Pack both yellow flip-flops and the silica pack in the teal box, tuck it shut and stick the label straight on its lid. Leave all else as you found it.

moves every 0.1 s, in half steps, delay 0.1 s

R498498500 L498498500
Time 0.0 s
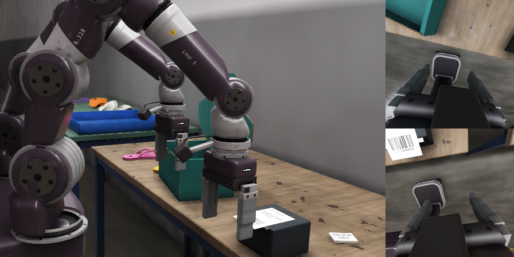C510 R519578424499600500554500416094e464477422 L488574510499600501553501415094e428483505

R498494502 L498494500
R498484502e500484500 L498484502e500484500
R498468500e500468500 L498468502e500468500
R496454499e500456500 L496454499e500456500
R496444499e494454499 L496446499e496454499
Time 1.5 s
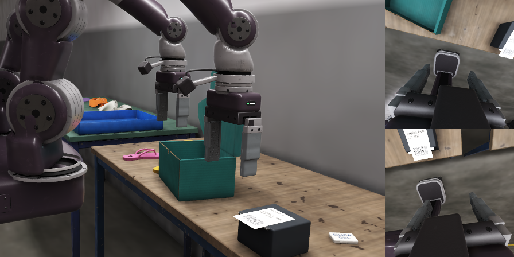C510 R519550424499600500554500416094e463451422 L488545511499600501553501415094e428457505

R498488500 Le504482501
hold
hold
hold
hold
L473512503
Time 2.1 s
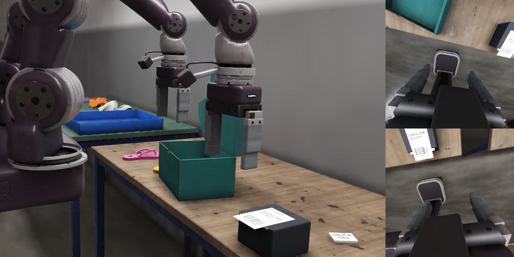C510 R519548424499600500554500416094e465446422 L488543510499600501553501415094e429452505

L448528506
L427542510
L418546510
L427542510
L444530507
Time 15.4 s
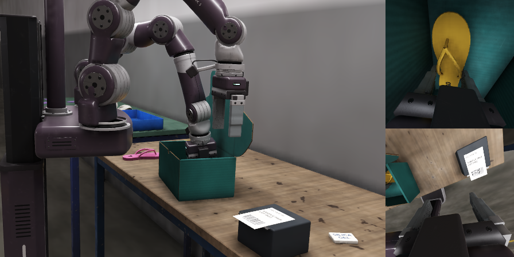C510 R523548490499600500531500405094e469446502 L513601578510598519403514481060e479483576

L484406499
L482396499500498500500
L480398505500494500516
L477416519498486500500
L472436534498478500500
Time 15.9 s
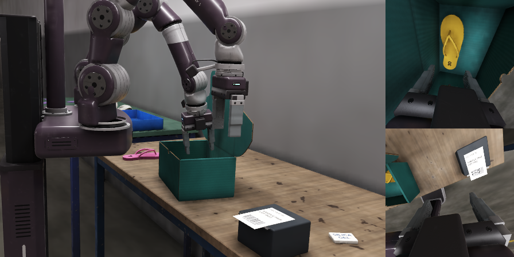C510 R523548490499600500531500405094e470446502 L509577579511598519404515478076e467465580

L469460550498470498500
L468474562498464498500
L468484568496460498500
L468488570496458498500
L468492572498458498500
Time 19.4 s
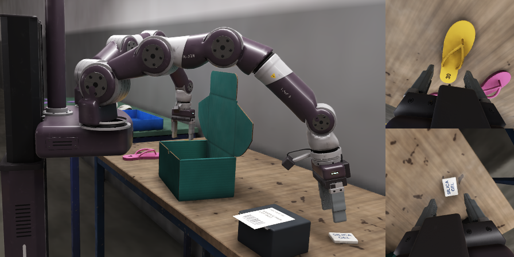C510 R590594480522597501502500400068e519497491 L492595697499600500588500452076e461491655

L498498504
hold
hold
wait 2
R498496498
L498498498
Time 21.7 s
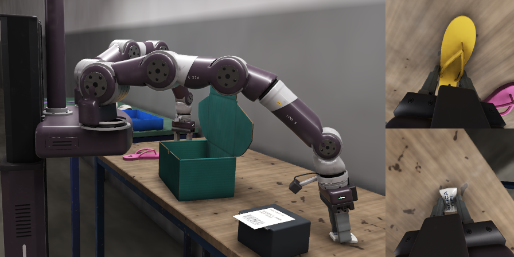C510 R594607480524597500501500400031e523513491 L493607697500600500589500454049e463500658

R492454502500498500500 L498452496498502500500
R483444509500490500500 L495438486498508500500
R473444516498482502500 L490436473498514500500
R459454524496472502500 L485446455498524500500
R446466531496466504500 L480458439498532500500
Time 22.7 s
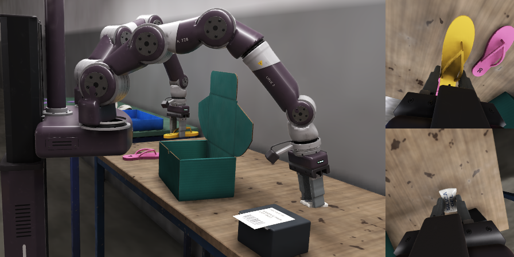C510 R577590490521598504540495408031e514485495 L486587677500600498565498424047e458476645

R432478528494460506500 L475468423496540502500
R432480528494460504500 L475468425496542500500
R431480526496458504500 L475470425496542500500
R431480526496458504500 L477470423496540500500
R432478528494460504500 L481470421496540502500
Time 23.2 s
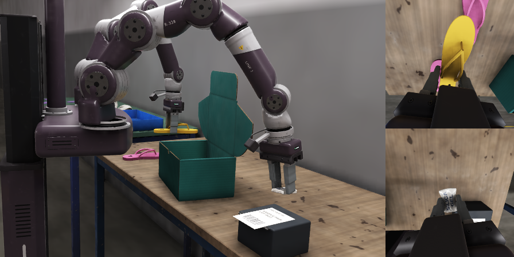C510 R559584497515599506570493429031e505474499 L480580658498600496533497406047e455464634

R432480530494460504500 L487470423496542500500
R434480532494460506500 L489472423496542500500
R436480534496460506500 L493474420494540500500
R436480536496458504500 L497476420494540502500
R438480538496458504500 L503480420496542500500
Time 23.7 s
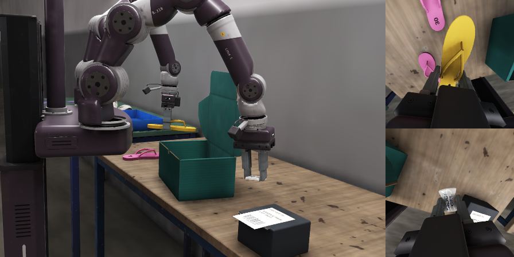C510 R543579504510599506591494458031e496465504 L477573638495600494498494400047e451456621

R440478540494460504500 L509484419496542500500
R442478542494460506500 L513486419496542500500
R445480545494460506500e476470528 L517488419494540500500e501496476
R447480547496460504500 L521492419494540500500
R449478549496460504500 L523494420496542500500
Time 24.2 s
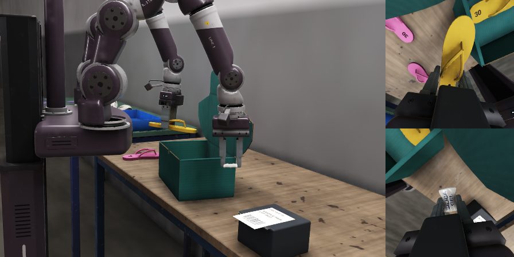C510 R528574515504600503600496494031e487458510 L480569617492600494462492408047e450453609

R453478549496460504500 L525496420496542500500
R457480549496464504500 L529496422494540500500
R466484540496470504500 L531500424494540500500
R476488530498478504500 L533502424496542498500
R487492517500488502500 L535502424496542498500
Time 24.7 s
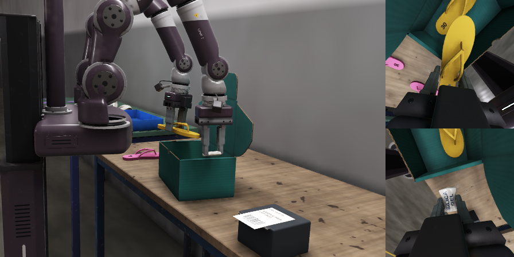C510 R516569526501600500597499526031e479453516 L487568598489599495432489427047e455454599

L537502424494540500500
L536504428494540500500
L534504434496538498500
L527504446496530498500
L520502461496520498500
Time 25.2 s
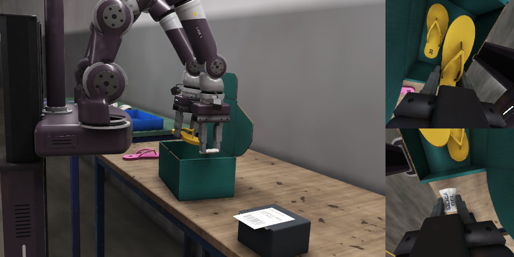C510 R515568528500600500595500531031e478452517 L497569580487599496411487456047e462458590

L511502479498512500500
hold
hold
hold
hold
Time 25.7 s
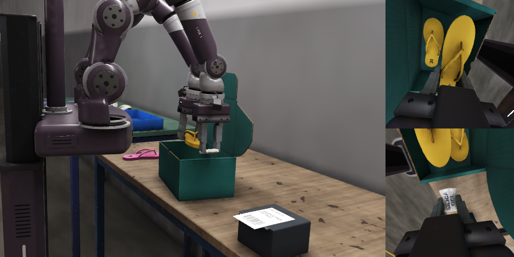C510 R515568528500600500595500531031e478452517 L500570574486599497407486466047e464460587

hold
R498498502 L496498502
hold
hold
hold
L494526498500504498500
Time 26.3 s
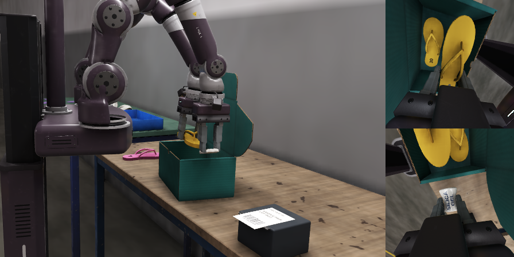C510 R515568529500600500595500531031e478452517 L499570575486599497407486466047e464460587

L490558497500506498500
R498500500 L484586495500506500500
L484598495500506500500
L482600497
L484594497
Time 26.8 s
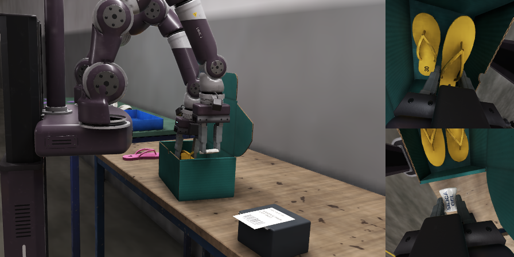C510 R515569529500600500595500531031e478452517 L497589574486599497406486470047e471469584

L488576497
L490554499
L492532500
L496518500
hold
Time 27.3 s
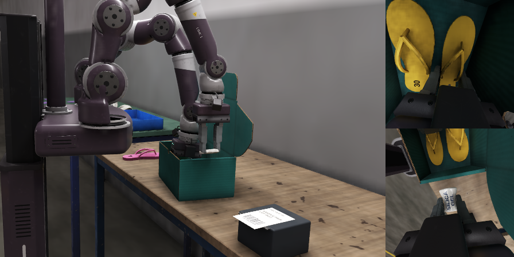C510 R515569529500600500595500531031e478452517 L495604573486599497406486470047e479482581

L498500500500500500514
L498496500
L498496500
L500494500
L500490502
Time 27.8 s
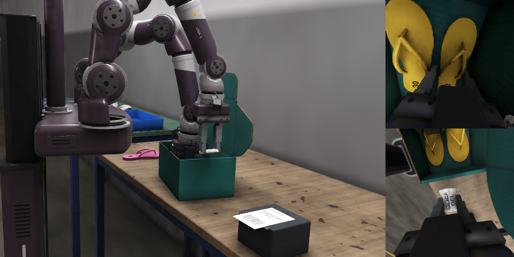C510 R515569529500600500595500531031e478452517 L494605573486599497406486470061e479482581

L500472502
L502450502
L508422504
R496498506 L510404505
R490498531504500500500 L511396509
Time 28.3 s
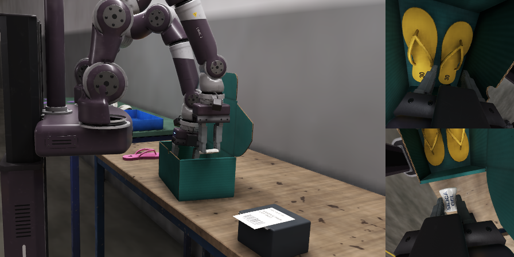C510 R515569529500600500595500531031e478452517 L496592573487599497405487470061e475475582

R482498563506500502500 L507400520500500500500
R476500594510500503500 L501416542500500498500
R473500612512500503500 L492436567500500496500
R469500620514500505500 L481456591502500494500
R467500622516500505500 L474472608504500494500
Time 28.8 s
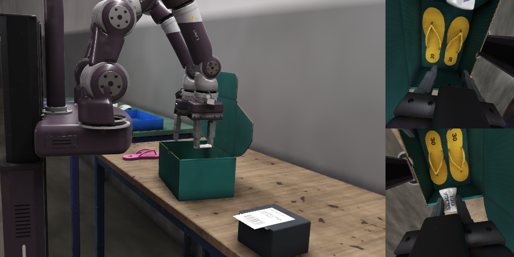C510 R510569549498600506595500531031e477453524 L497571584490599497405489470061e463459590

R467500622516500505500 L471478616504500494500
R467504618516500505500 L471480616504500492500
R472520606514498503500 L471480616506500492500
R477542588510500503500 L473482614506500492500
R484572561508500502500 L476484600504500494500
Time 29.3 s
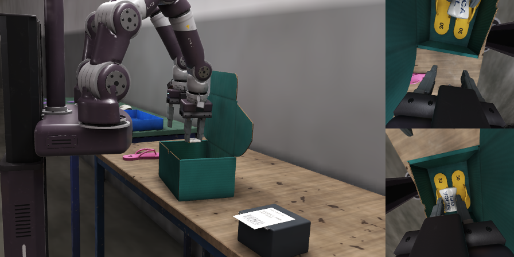C510 R502572578494598517595500531031e477458537 L490566613497600498405496470061e452453604

R488594541 L481486581504500496500
R492604527 L487490551504500498500
R493600520502500500500 L494494526
R493582514 L497496510
R495558510
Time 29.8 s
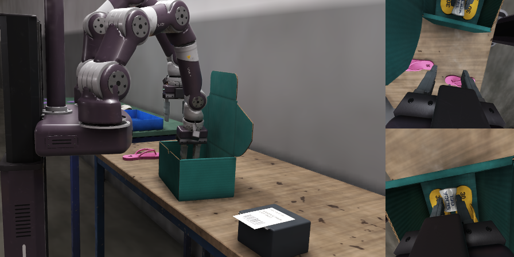C510 R500597587493598519595501531031e484475551 L487563628500600499405500469061e447451611

R496532506
R498514502502500500523
hold
R500496498
R500492498
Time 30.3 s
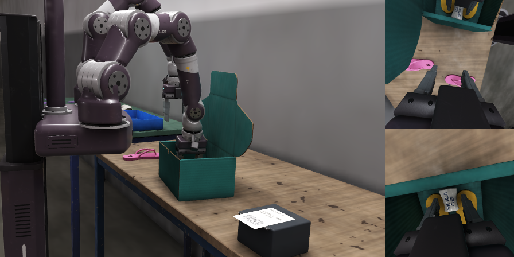C510 R499603588493598520595500531054e485483554 L486563628500600500405500470061e447451611

R500482496
R501448488
R505420482
R503438484
R499474490
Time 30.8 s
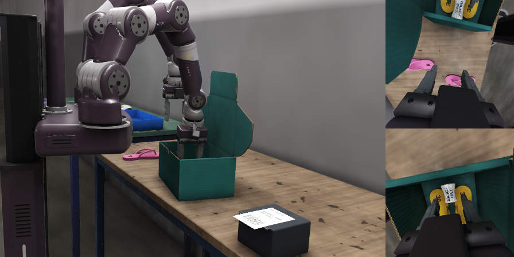C510 R500592586494598520595500531054e483474550 L486563628500600500405500470061e447451611

hold
hold
hold
hold
L498498496
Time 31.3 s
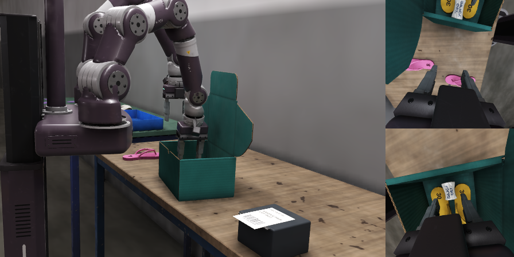C510 R500591585493598520595500531054e483472549 L487563628500600500405500470061e447451611

L498498494
hold
hold
hold
R500494498 L498494498
R500482498e500484500 L498482498e500484500
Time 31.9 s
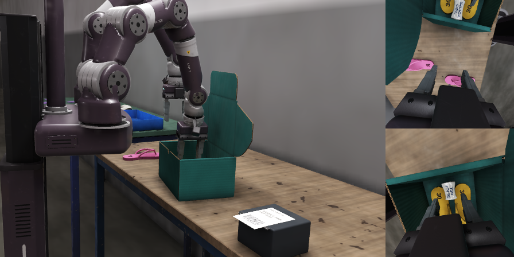C510 R500590585493598520595500531054e483472549 L486563628500600500405500470061e447451611

R498466498e500468502 L498466498e500466500
R498452498e498454500 L500452498e498454500
R498446498e498450498 L500446498e494452498
R498448498e498452498 L498448498e496454498
R498454498e500456500 L498452498e498456500
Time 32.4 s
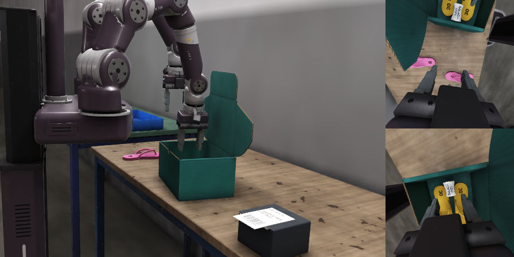C510 R500580585493598520595500531054e482463548 L486553628500600500405500470061e446443610

R500458498e500458502 L500458498e502458500
R500458498e500458502 L500456500e502458500
R500460498e500460502 L498460498e502458502
R498470498e502468506 L498470498e508462504
L498486498
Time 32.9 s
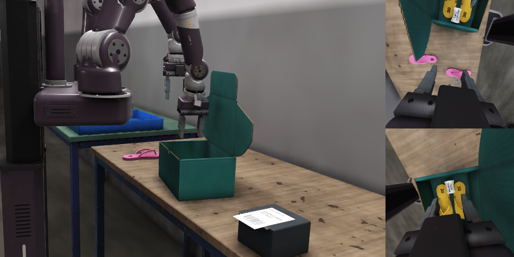C510 R500569585493598520595500531054e483452548 L486542628500600500405500470061e446432610

R498496498
hold
hold
hold
B499500500
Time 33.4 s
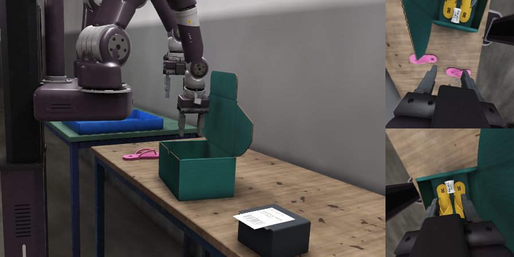C510 R500569585493598520595500531054e483450549 L486542628500600500405500470061e447430611

B490499500
B475497500
B460494501
B449493501
B443493501
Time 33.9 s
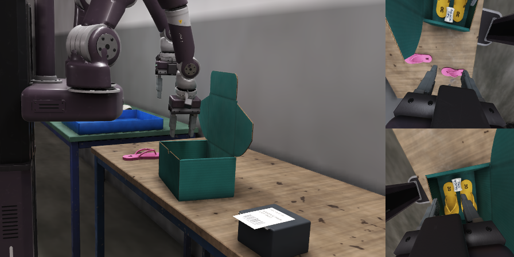C510 R490569581493598520595501531054e474450545 L476542623499600500405499469061e438429607

B444493500
B452494500
L508502502500500500500 B465495500
B481497500
hold
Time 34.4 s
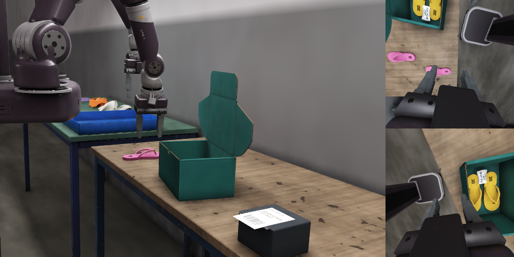C510 R466568570494598520595500531054e451450534 L452541612501600500405501469061e415430596

hold
hold
hold
hold
hold
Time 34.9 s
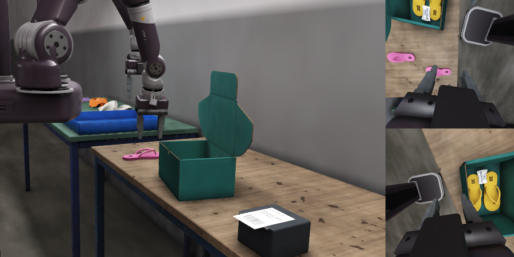C510 R468569570493598520595500531054e450450534 L454542613500600500405500469061e414429595

hold
hold
hold
hold
R517490487498500494478 L524496505502500496472
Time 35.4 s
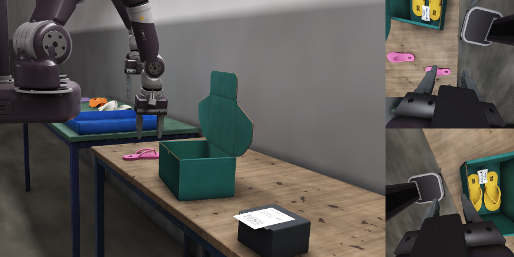C510 R467569570493598520595500531054e450450534 L454542612500600500405500469061e414429595

R539482476493502490500 L557492513504500492500
R562472462495502490500 L585490521503500490500
R577464451498500492500 L598490526503500488500
R587456443498500492500 L598490526503500486500
R591450439497502490500 L591490523505500486500
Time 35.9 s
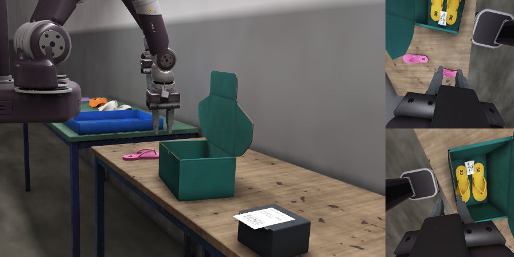C510 R481562562500598517595495531032e453446529 L472540618507600502405508469033e421433597

R590448435495502488500 L583490521505500488500
R590448435495502486500 L575490520503500488500
R592448435493502486500 L567492518503500490500
R592448437493502486500 L561494516503500490500
R592450437493502486500 L555496515504500492500
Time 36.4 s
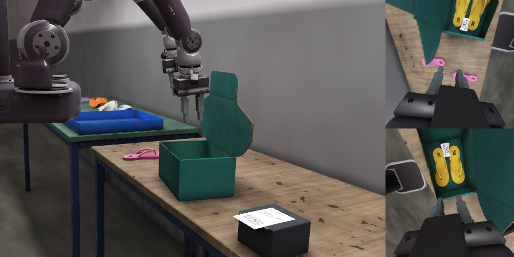C510 R505550546509599514594487530032e457441517 L492538623516599505406517470033e430439600

R595454438495500486500 L551498515504500492500
R599460440495500486500 L549500513504500492500
R601468446493502486500 L545504511502500492500
R594482458493502486500 L539506510502500494500
R580494471495502488500 L531506508502500494500
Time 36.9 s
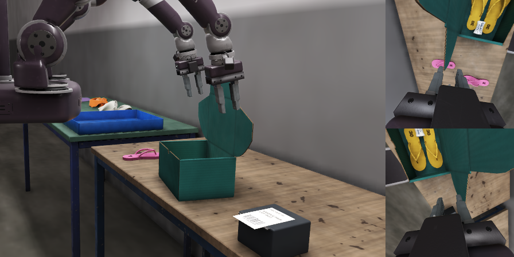C510 R530540532520597510593478530032e464442509 L505539627522597507408524470033e437444602

R555500485 L520504505
R532500492 L508504502
R512500497500500496500 L502500500
hold
hold
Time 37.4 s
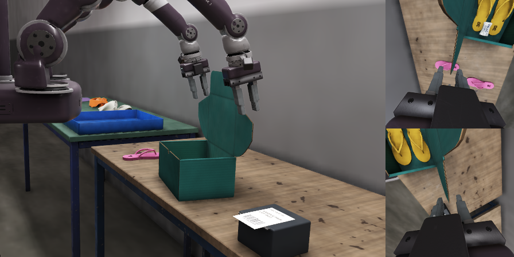C510 R541540529524597508592474530032e470447508 L510540628524597508408526470033e440447603

hold
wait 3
L496498500
hold
hold
hold
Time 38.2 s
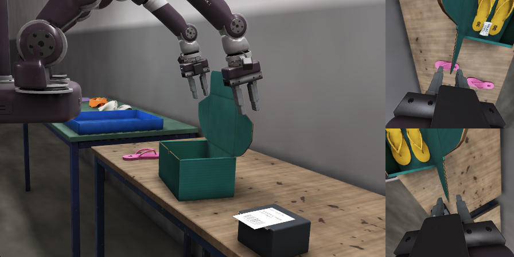C510 R541540530525597508592474530032e470447508 L509540628524597508408526470033e440447603

R494534494495500516500 L492534496495500514500
R491564490490500529500 L486566493492500529500
R494560492490500529500 L490560493492500527500
R494530496495500518500 L494530496495500516500
R490506497 L490506497498500508500
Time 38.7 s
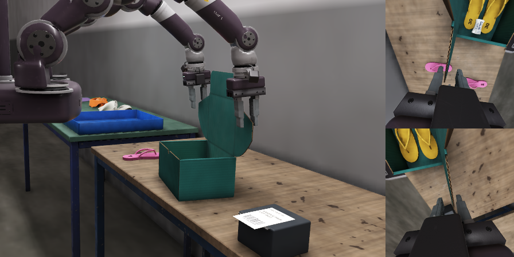C510 R540551528508600503595491531032e477456510 L508550627509600503405510469033e446456605

hold
R494496498
R500498500500500500468 L500498500500500500468
hold
hold
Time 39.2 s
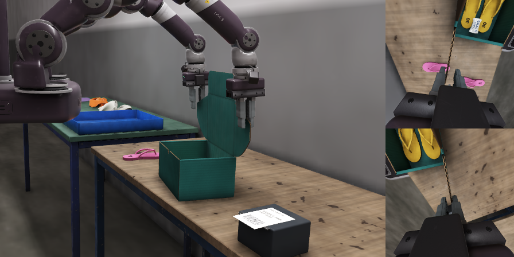C510 R539551528507600503595493531003e477457510 L507551627506600503405507469009e447457605

hold
R494502498500504500500 L496500498500496498500
R484502497500516500500 L486500495498482498500
R472504494502530500500 L475502489496468498500
R466504494502540500500 L469502486496462498500
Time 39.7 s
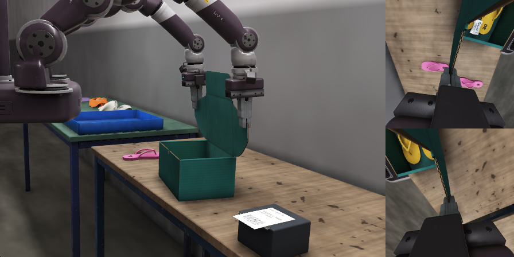C510 R538551528507600503597493524002e477456510 L505551626507600503408508462006e447456605

R464504496502542502500 L469502484496460500500
R466504500502542502500 L471502482496460500500
R466504502502542502500 L471502480496460500500
R464504504502542502500 L473502478496460500500
R464504506502542502500 L475502475496460500500
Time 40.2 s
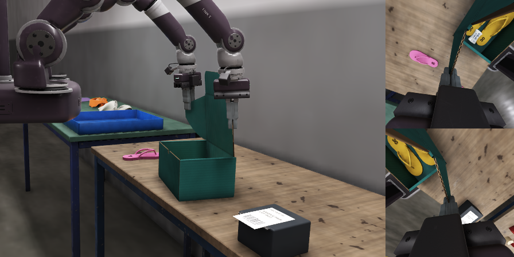C510 R529552527508600503599492487002e472451509 L498552622508600503428508431006e443451603

R466504508502542502500 L476502473496460500500
R469504512502542502500 L478502471496460500500
R469504514502542502500 L480500471496460500500
R469504516502542502500 L484500471496460498500
R471504518502542504500 L486500469496460498500
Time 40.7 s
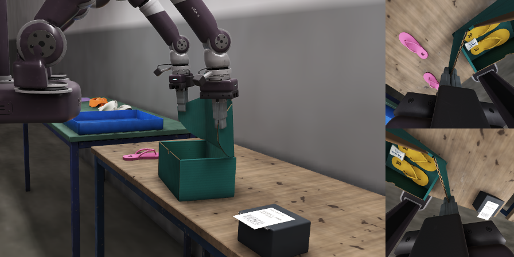C510 R521552530509600503588494452002e468447510 L493552615508600503458506409006e440448599

R471504520502542502500 L488500467496460498500
R473504522502542502500 L492500466496462500500
R475502521502540502500 L494500466496462500500
R477502523504540504500 L498500466496460498500
R479502525504540502500 L500500466496460498500
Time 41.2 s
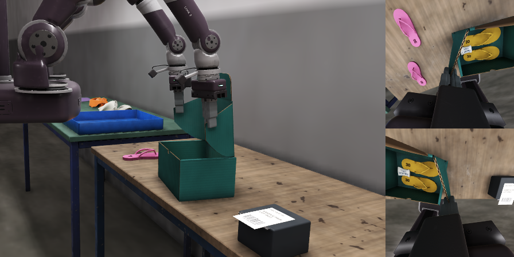C510 R514553535509600503564496423002e464445513 L491553607508600503494504400006e439446595

R482502527504542502500 L502500466496460498500
R484502527504542502500 L504500466496460500500
R488502529504542502500 L506500466496460500500
R488504529506540502500 L506500466496462496500
R483512523512536493500 L498510468493466486500
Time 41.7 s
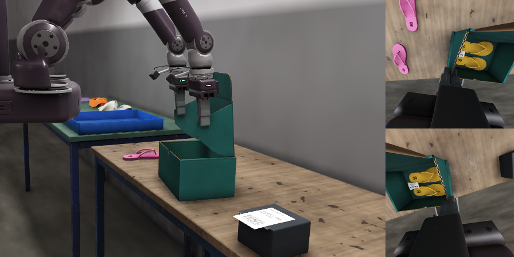C510 R510553542509600503532500405002e462445517 L492553599508600504530501405006e439446590

R477522515517530485500 L490520471495472476500
R472532506521516479500 L479530479496484468500
R472538496523504475500 L473534488500496464500
R473542488520496471500e500506492 L472538498504506464500e480518501
R477542483514490471500 L476538501506510468500
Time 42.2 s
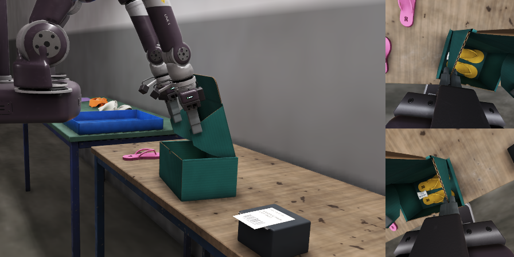C510 R505559544531594517519511402003e458444518 L489560594534594504543489410007e436445587

R472544500504494472500 L477538483514508473500
R476546497498488470500 L475540487523514475517
R485538487498498472500 L480534501521508475500
R489532487499500478500 L486530505520502473500
R494520492499500488500 L490518507518500469500
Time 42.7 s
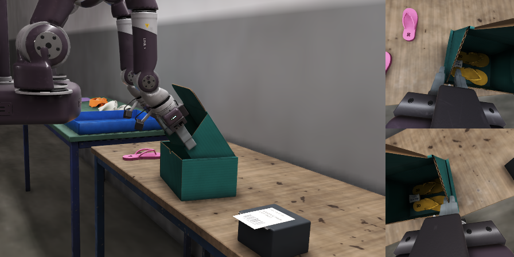C510 R502569540557580520530502405002e460453522 L484569595558580517531498405026e437454585

R496508496500500496500 L494506504516500463500
L496500500514500461500
L496500500514500461500
L496498500512500467500
L496496500509500475500
